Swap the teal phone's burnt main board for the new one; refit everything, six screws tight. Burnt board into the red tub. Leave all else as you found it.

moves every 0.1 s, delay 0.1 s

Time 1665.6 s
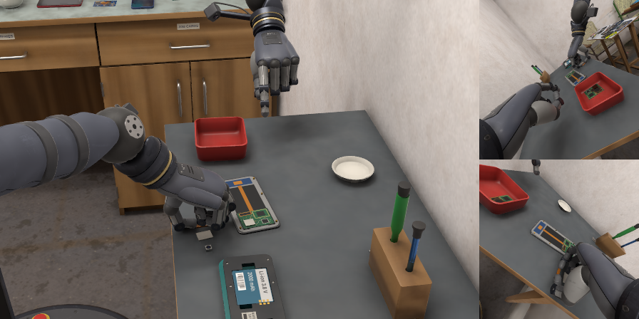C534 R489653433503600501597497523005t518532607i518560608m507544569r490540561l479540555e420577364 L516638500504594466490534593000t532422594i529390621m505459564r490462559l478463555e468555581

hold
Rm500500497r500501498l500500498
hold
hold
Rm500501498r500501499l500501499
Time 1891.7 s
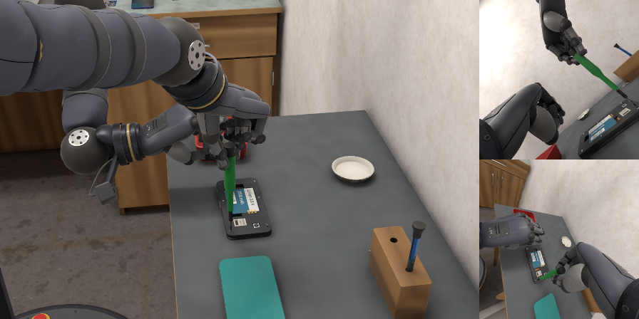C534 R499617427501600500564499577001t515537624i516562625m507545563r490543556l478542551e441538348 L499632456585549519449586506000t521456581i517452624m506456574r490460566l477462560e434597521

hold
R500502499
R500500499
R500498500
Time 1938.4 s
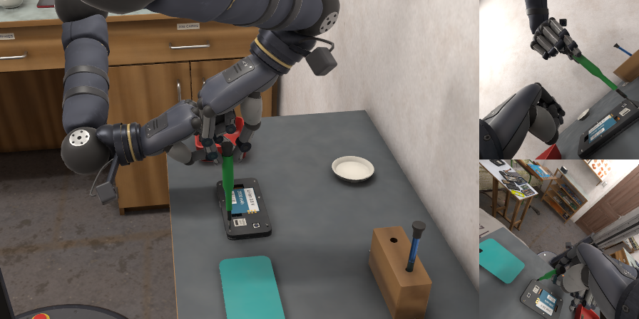C534 R499617428498600501403498477001t516537624i516562625m507545563r490543556l478542551e477538384 L499632456585549519449586506000t521456581i517452624m506456574r490460566l477462560e434597521

hold
hold
hold
R499501500
R499502500
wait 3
R500502500
hold
hold
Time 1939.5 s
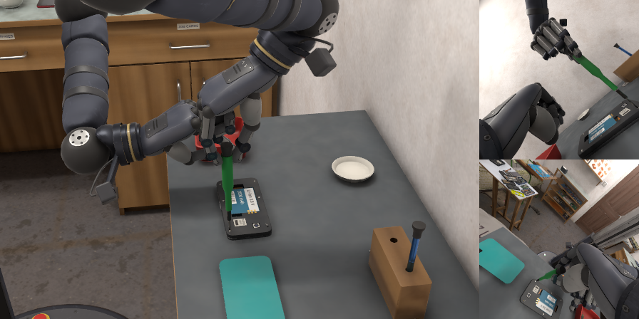C534 R499617428498600501403498477001t515537624i516562625m507545563r490543556l478542551e477538384 L499632456585549519449586506000t521456581i517452624m506456574r490460566l477462560e434597521

R500502500
R501503500
hold
R500504500500501500500
R501504500500507500500
R501503500500514500500
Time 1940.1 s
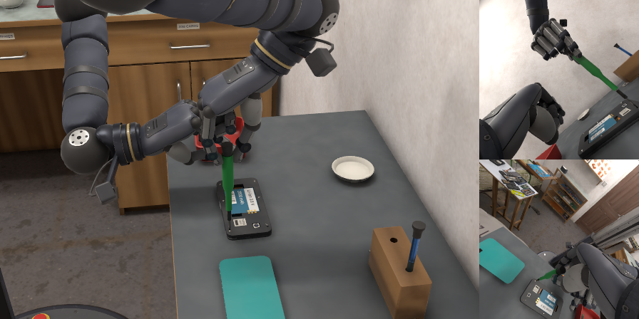C534 R499617428498600501403498477001t515537624i516562625m507545563r490543556l478542551e477538384 L499632456585549519449586506000t521456581i517452624m506456574r490460566l477462560e434597521

R501503499500523500500
R501504498500530500500
R501504498500534500500e488505481
R500503498500534500500e487502479
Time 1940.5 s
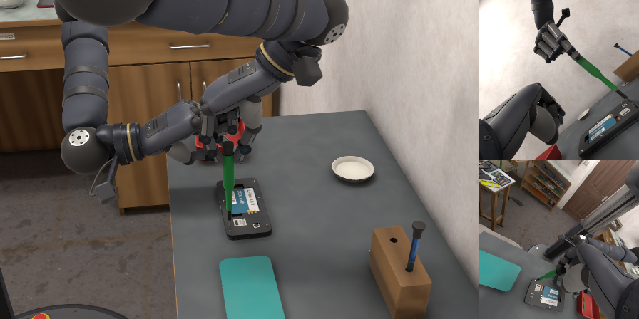C534 R500617428498600501401498514001t514537624i516562625m507545563r490543556l478542551e473540378 L499632456585549519449586506000t521456581i517452624m506456574r490460566l477462560e434597521

R500503498500528500500
R501503499501520500500
R501503500501511500500
hold
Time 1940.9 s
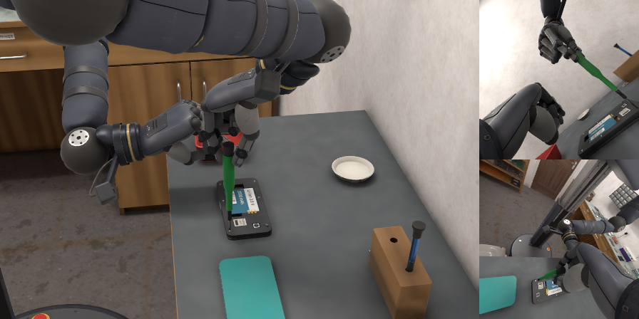C534 R500617427499600502412498547001t514537624i516562625m507545563r490543556l478542551e469540372 L499632456585549519449586506000t521456581i517452624m506456574r490460566l477462560e434597521

hold
R500503499500507500500
R500503498499515500500
R499504498500524500500t505518493
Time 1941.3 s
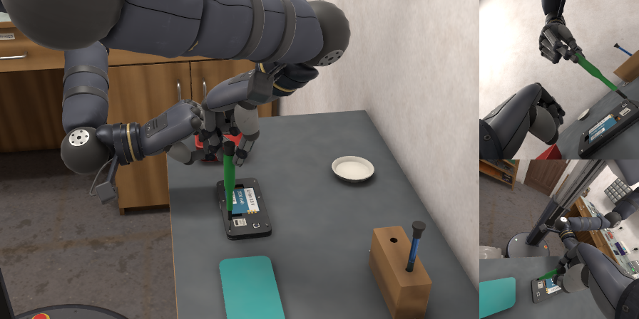C534 R500617428499600503415498553001t514537624i516562625m507545563r490543556l478542551e468541371 L499632456585549519449586506000t521456581i517452624m506456574r490460566l477462560e434597521

R499504498500531500500e482499478
R499503497500534500500e479497476
R499503498500533500500
R499503499500527500500
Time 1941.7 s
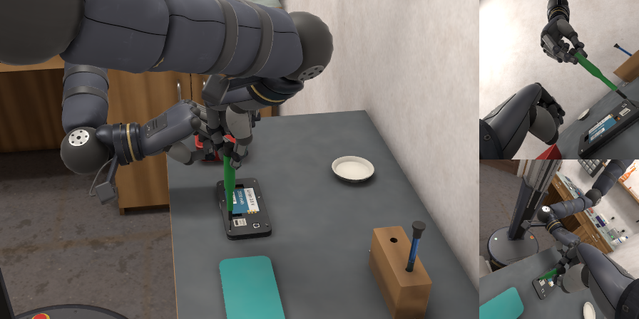C534 R500617427500600502443498582001t515537624i516562625m507545563r490543556l478542551e461540362 L499632456585549519449586506000t521456581i517452624m506456574r490460566l477462560e434597521

R500503499500520500500
R500503500500511500500
R500503500500504500500
hold
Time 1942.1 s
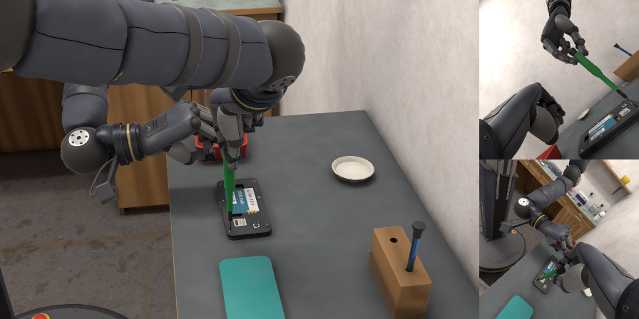C534 R500617427501600502470498595001t516537624i516562625m507545563r490543556l478542551e455540357 L499632456585549519449586506000t521456581i517452624m506456574r490460566l477462560e434597521

hold
R499502499
R499500499
R500498500
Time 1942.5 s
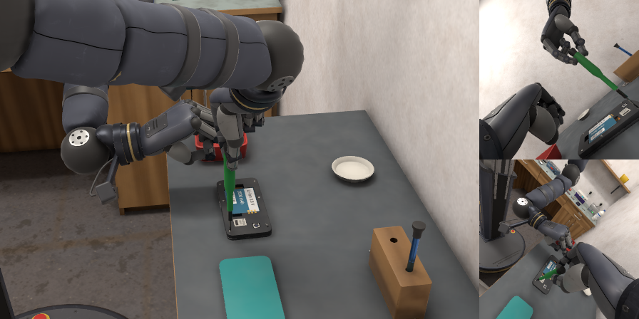C534 R500617427501600502471498596001t516537624i516562625m507545563r490543556l478542551e454540357 L499632456585549519449586506000t521456581i517452624m506456574r490460566l477462560e434597521

R500496500500498500500
R500496501501490500500
R500498501501478500500e515500513
R501500501500465500500
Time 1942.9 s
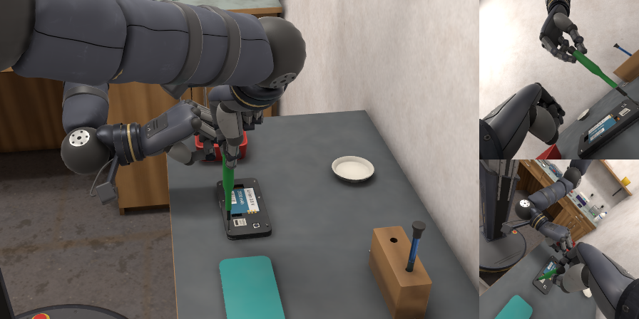C534 R499616426501600503465497594001t517537624i516562625m507545563r490543556l478542551e455540357 L499632456585549519449586506000t521456581i517452624m506456574r490460566l477462560e434597521

R502500502500455500500
R502500502500450500500e532500537
R501499502500449500500
R500499502499449500500t501519493
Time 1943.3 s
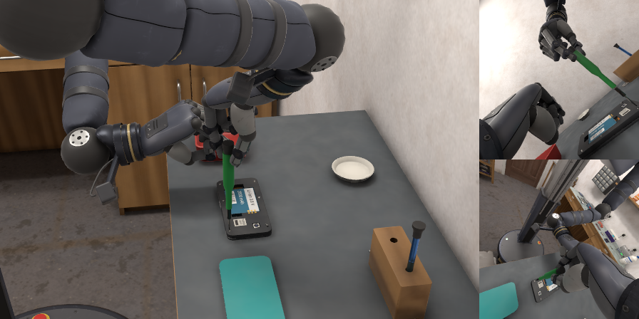C534 R500616427499600504418497557001t517537624i516562625m507545563r490543556l478542551e467540369 L499632456585549519449586506000t521456581i517452624m506456574r490460566l477462560e434597521

R499500502499450500500e522495534
R500500501499459500500
R500499501499471500500
R500500500499484500500
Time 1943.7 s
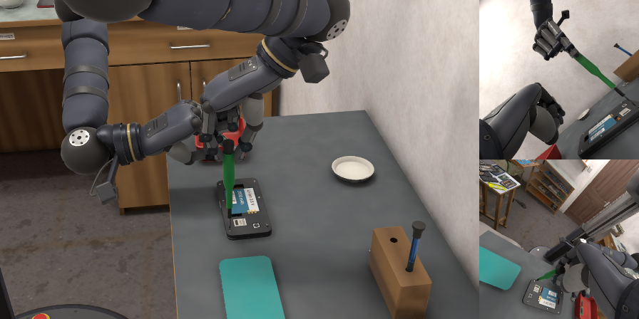C534 R500616428497600502401497490001t516537624i516562625m507545563r490543556l478542551e476538382 L499632456585549519449586506000t521456581i517452624m506456574r490460566l477462560e434597521

R500501500
hold
R499501500
hold
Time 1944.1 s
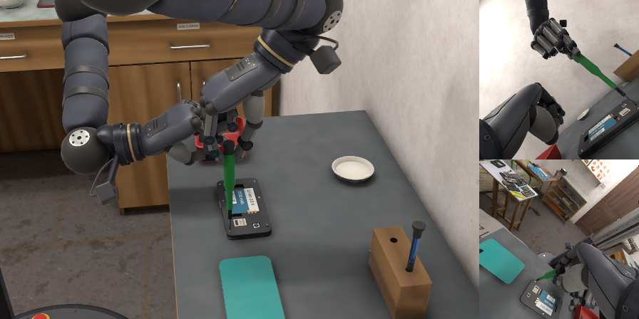C534 R500616428497600501403497476001t516537624i516562625m507545563r490543556l478542551e477538385 L499632456585549519449586506000t521456581i517452624m506456574r490460566l477462560e434597521

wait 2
R500500501
hold
R500501501
R500501501
hold
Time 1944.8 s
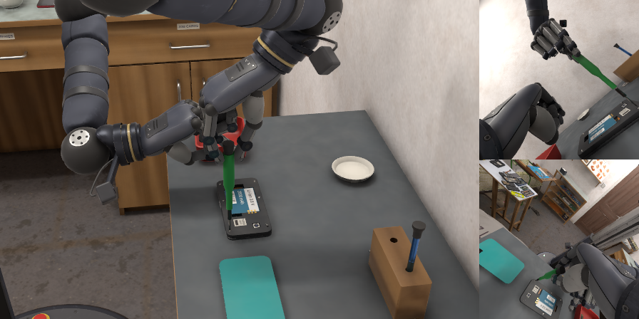C534 R500616428497600501403497477001t516537624i516562625m507545563r490543556l478542551e477539385 L499632456585549519449586506000t521456581i517452624m506456574r490460566l477462560e434597521

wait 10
R500500501
hold
Rt501518493i503482493
hold
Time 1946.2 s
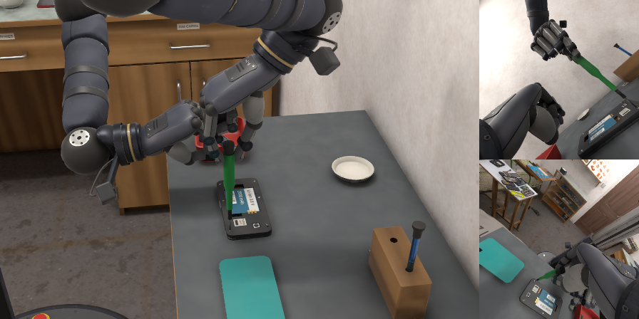C534 R500617428497600501403497477001t516537624i516562625m507545563r490543556l478542551e477539385 L499632456585549519449586506000t521456581i517452624m506456574r490460566l477462560e434597521

hold
R500501500
R500502500
R500502500
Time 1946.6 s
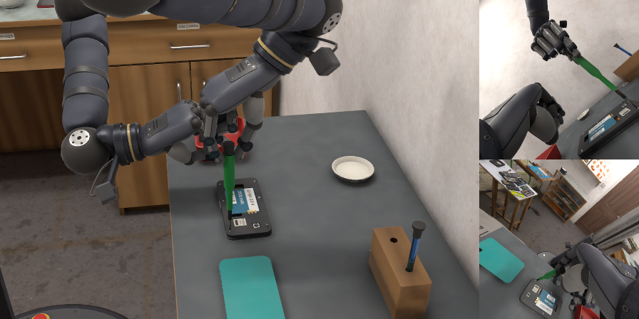C534 R500617428497600501403497477001t516537624i516562625m507545563r490543556l478542551e477539385 L499632456585549519449586506000t521456581i517452624m506456574r490460566l477462560e434597521

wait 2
R500500499
R500498499
R500498500
hold
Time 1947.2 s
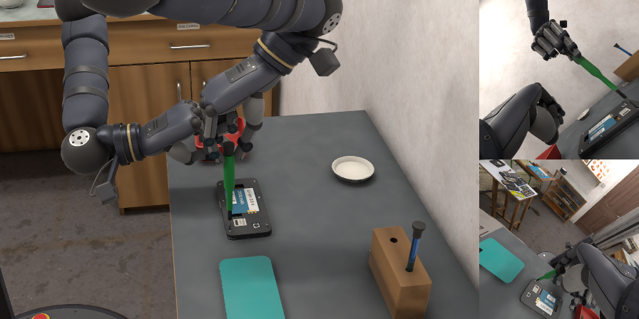C534 R500617428497600501403497477001t516537624i516562625m507545563r490543556l478542551e477539385 L499632456585549519449586506000t521456581i517452624m506456574r490460566l477462560e434597521

hold
hold
R500502500
R500503500
hold
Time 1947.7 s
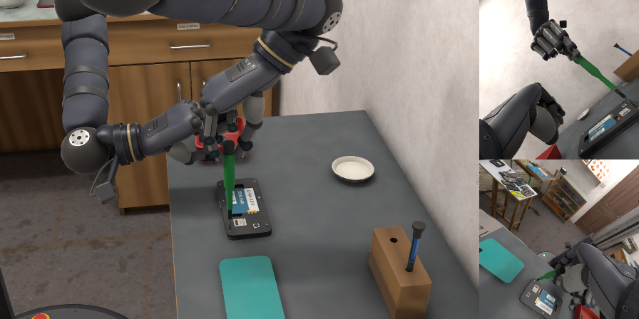C534 R500617428497600501403497477001t516537624i516562625m507545563r490543556l478542551e477539385 L499632456585549519449586506000t521456581i517452624m506456574r490460566l477462560e434597521

hold
R499500500
R500498500
hold
R500499500
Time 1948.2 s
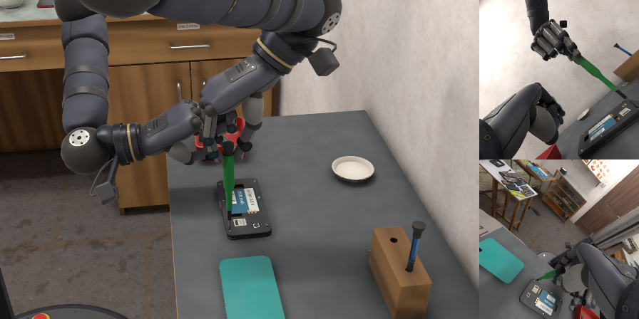C534 R500617428497600501403497477001t516537624i516562625m507545563r490543556l478542551e477539385 L499632456585549519449586506000t521456581i517452624m506456574r490460566l477462560e434597521

hold
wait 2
R500501500
R500503500
hold
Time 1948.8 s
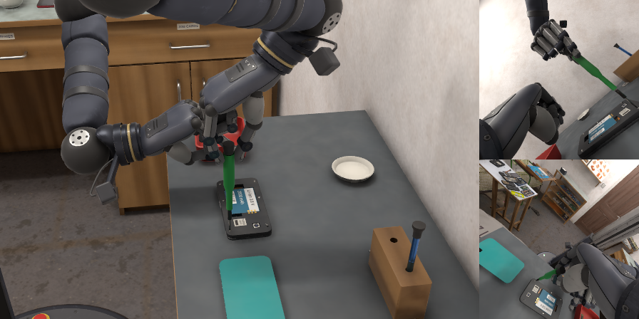C534 R500617428497600501403497477001t516537624i516562625m507545563r490543556l478542551e477539385 L499632456585549519449586506000t521456581i517452624m506456574r490460566l477462560e434597521

hold
R500502500
R500503499
hold
R500503500500501500500
R500503500500507500500
R500503499500515500500e497501493
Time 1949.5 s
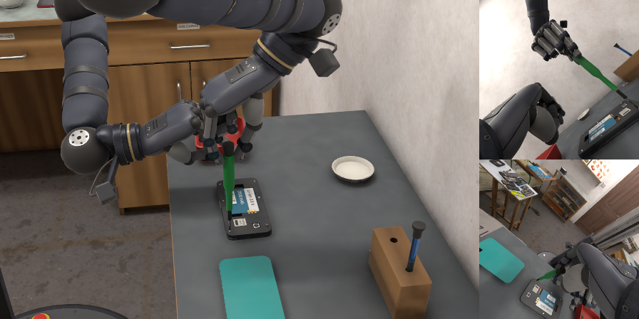C534 R500617428497600501402497478001t516537624i516562625m507545563r490543556l478542551e477540385 L499632456585549519449586506000t521456581i517452624m506456574r490460566l477462560e434597521

R500503498500525500500
R501503497500531500500
R500503498501528500500
R500503498500521500500
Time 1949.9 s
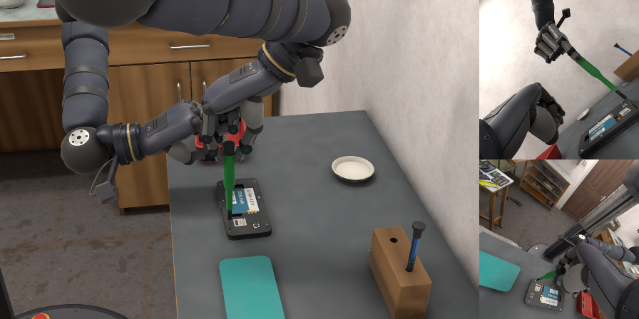C534 R500617428498600502401497514001t514537624i516561625m507545563r490543556l478542551e473541378 L499632456585549519449586506000t521456581i517452624m506456574r490460566l477462560e434597522

R500503499500511500500
R500503500500504501500
hold
hold
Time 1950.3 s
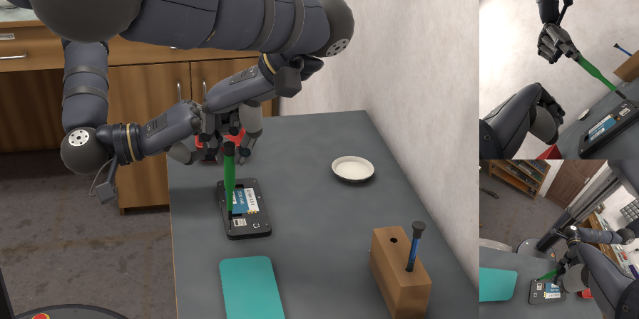C534 R500617428498600502404497528001t514537624i516561625m507545563r490543556l478542551e472541377 L499632456585549519449586506000t521456581i517452624m506456574r490460566l477462560e434597522

R500501499
R499500499t505519493
R500498499e499496498
R500496500500499500500e501493499
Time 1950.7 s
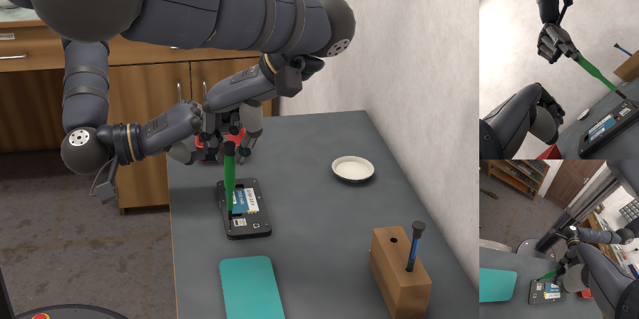C534 R500617428497600502404497528001t514537624i516561625m507545563r490543556l478542551e472541377 L499632456585549519449586506000t521456581i517452624m506456574r490460566l477462560e434597521

R500496500501493499500
R499498500501485499500
R499499500500476500500
R499500501500470500500
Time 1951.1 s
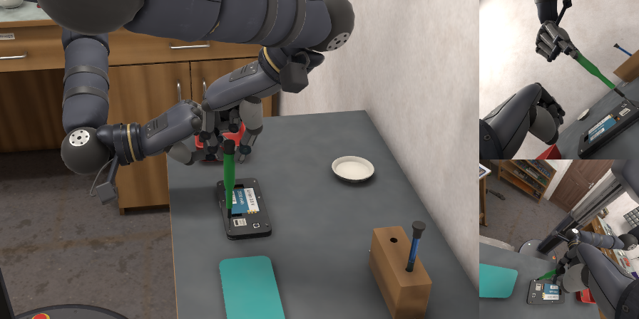C534 R500616427498600503402498517001t516537624i516561625m507545563r490543556l478542551e473539377 L499632456585549519449586506000t521456581i517452624m506456574r490460566l477462560e434597521

R500500502500473500500
R500500501500480500500
R500500500500489500500
hold
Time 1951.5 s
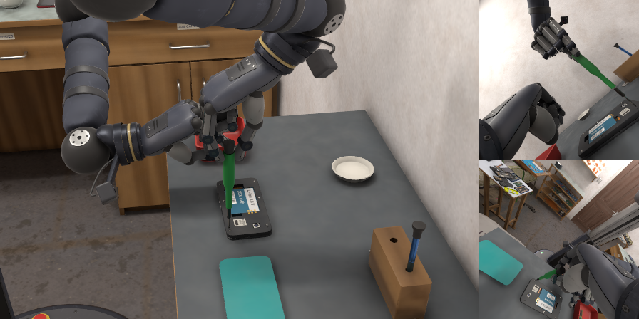C534 R500616428497600502402498480001t516537624i516561625m507545563r490543556l478542551e476539383 L499632456585549519449586506000t521456581i517452624m506456574r490460566l477462560e434597521

R500501500
R500501500
hold
hold
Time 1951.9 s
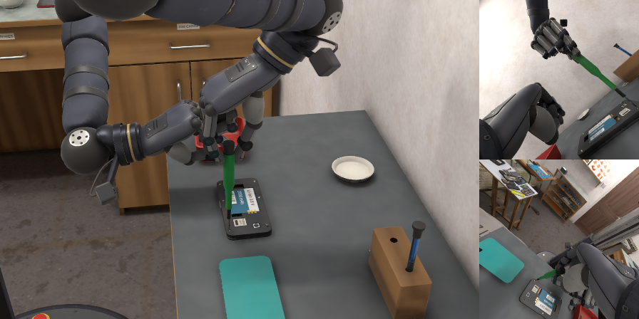C534 R500616428497600502403497477001t516537624i516561625m507545563r490543556l478542551e476539384 L499632456585549519449586506000t521456581i517452624m506456574r490460566l477462560e434597521

Rt503521492i503481493
Rt503522491i503480492
hold
hold
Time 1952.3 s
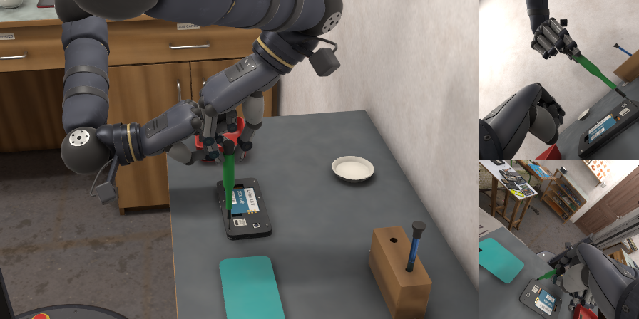C534 R500616428497600502403497477001t516537624i516561625m507545563r490543556l478542551e476539384 L499632456585549519449586506000t521456581i517452624m506456574r490460566l477462560e434597521

hold
hold
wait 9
R500500500500500499500
hold
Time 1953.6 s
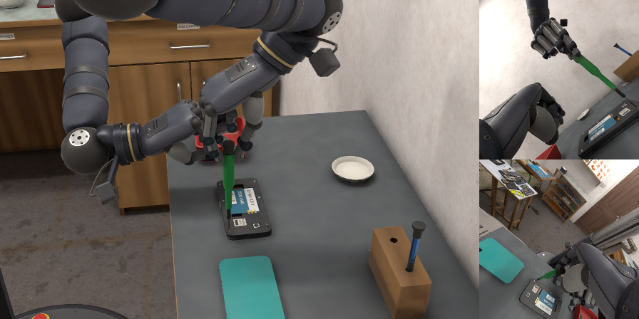C534 R500616428497600502403498477001t516537624i516561625m507545563r490543556l478542551e476539384 L499632456585549519449586506000t521456581i517452624m506456574r490460566l477462560e434597521

R499500500500500499500e501497500
Re501496500
hold
hold
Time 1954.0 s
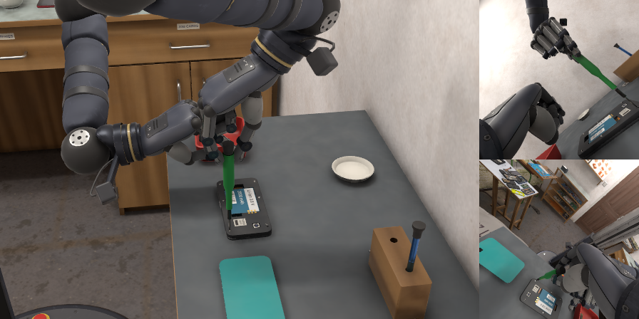C534 R500616428498600502403499477001t516537624i516561625m507545563r490543556l478542551e477538383 L499632456585549519449586506000t521456581i517452624m506456574r490460566l477462560e434597521

R500500500
R501501500
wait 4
R499500500
hold
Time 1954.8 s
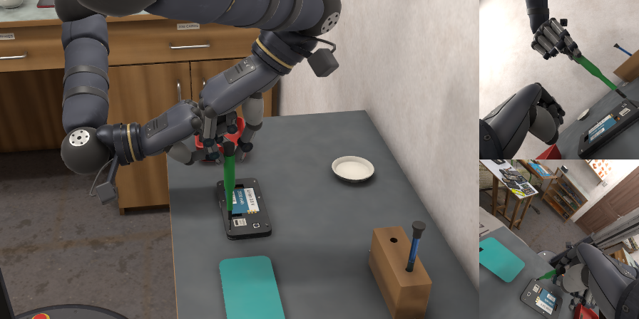C534 R500617428498600502403499477001t516537624i516561625m507545563r490543556l478542551e477538384 L499632456585549519449586506000t521456581i517452624m506456574r490460566l477462560e434597521

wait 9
Rt502522491
hold
hold
hold
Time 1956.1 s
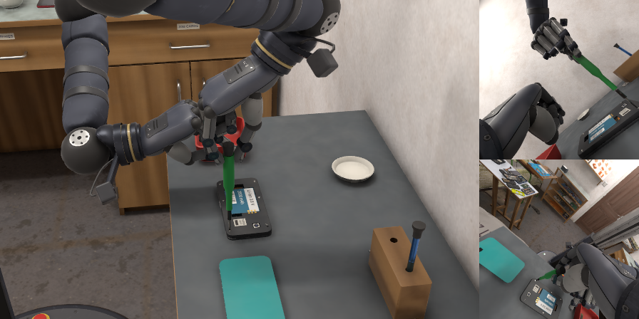C534 R500617428498600502403499477001t515537624i516561625m507545563r490543556l478542551e477538384 L499632456585549519449586506000t521456581i517452624m506456574r490460566l477462560e434597521

hold
hold
hold
R500499499
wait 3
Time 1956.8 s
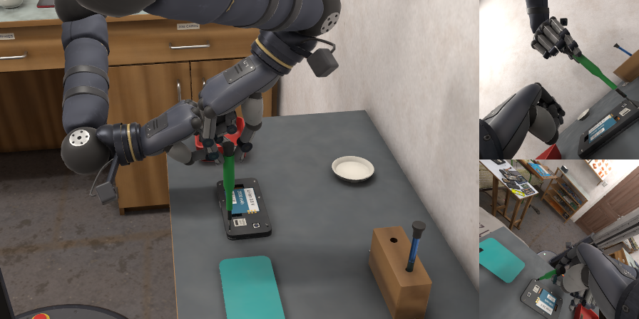C534 R500617427498600502403499477001t515537624i516561625m507545563r490543556l478542551e476538383 L499632456585549519449586506000t521456581i517452624m506456574r490460566l477462560e434597521

R500501501
R501503500
R500502500
R500501500
hold
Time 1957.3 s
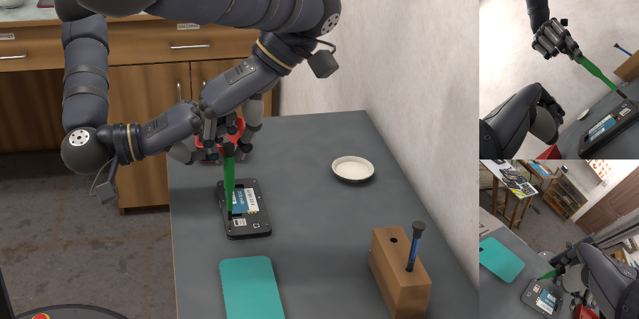C534 R500617428498600502403499477001t515537624i516561625m507545563r490543556l478542551e477538384 L499632456585549519449586506000t521456581i517452624m506456574r490460566l477462560e434597521

hold
R500499500
R500498500
hold
hold
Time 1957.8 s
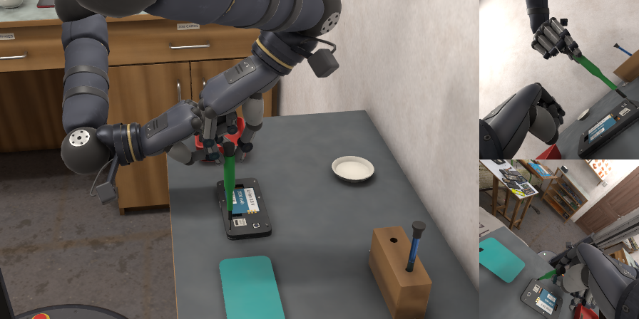C534 R500617427498600502403499477001t515537624i516561625m507545563r490543556l478542551e477538384 L499632456585549519449586506000t521456581i517452624m506456574r490460566l477462560e434597521

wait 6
R499500500
hold
hold
hold
R500501500
R500503500
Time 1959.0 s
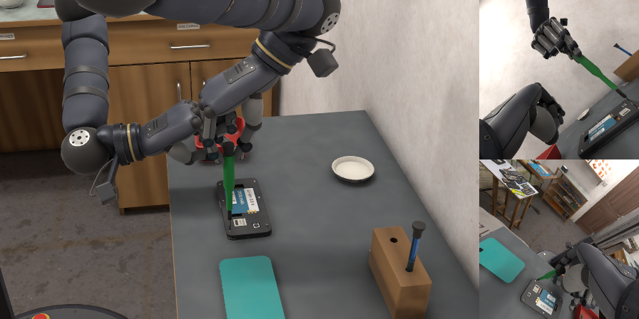C534 R500617427498600502403499477001t515537624i516561625m507545563r490543556l478542551e476538383 L499632456585549519449586506000t521456581i517452624m506456574r490460566l477462560e434597521

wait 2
R500503500
R501504500
R501505500
R501506500500501500500
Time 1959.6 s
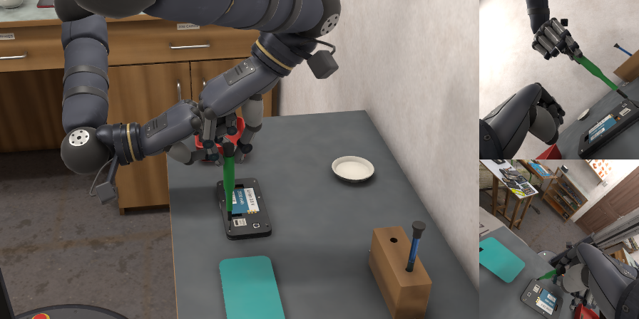C534 R500617428498600502403499477001t515537624i516561625m507545563r490543556l478542551e477539384 L499632456585549519449586506000t521456581i517452624m506456574r490460566l477462560e434597521

R501506499499506500500
R500505499499511500500
R500505498500513500500
R500506498501513500500
